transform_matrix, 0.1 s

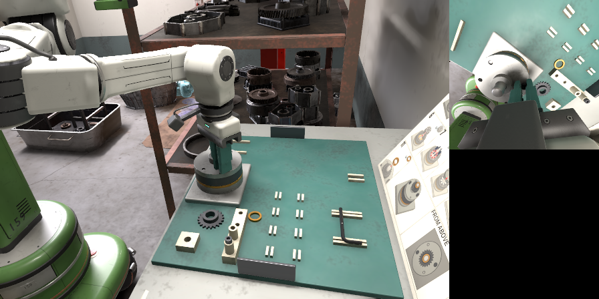R 728 -64 99, 1 1 -100, 73 -69 0, 12. Base. Camera 893 -651 507, -22 83 -52, 97 21 -8
matrix: 0.686 0.727 0.006 0.728 0.727 -0.686 0.007 -0.064 0.009 0.000 -1.000 0.099; gripper: 0.012
base: 0.000 0.000 0.000

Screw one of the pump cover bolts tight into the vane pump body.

matrix: 0.963 0.270 0.001 0.728 0.270 -0.963 0.007 -0.064 0.003 -0.006 -1.000 0.099; gripper: 0.000
